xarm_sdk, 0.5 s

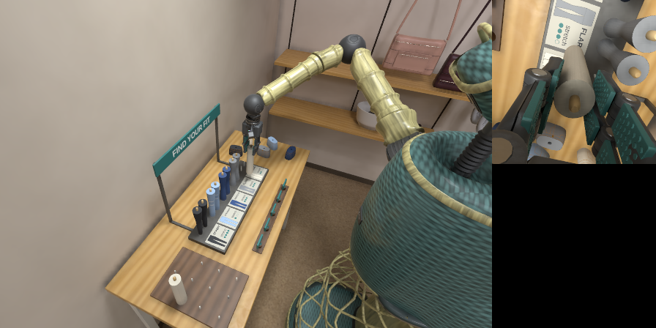R 665 -327 220, 0 1 -100, 100 -8 0, 33. Camera 413 579 963, 21 -71 -67, -95 -32 4
arm.set_servo_cartesian([664.6, -326.9, 220.0, -180.0, -0.5, 85.6])
arm.set_gripper_position(249)

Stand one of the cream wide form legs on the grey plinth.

arm.set_servo_cartesian([724.4, -371.2, 209.0, -180.3, -0.1, 85.5])
arm.set_gripper_position(114)
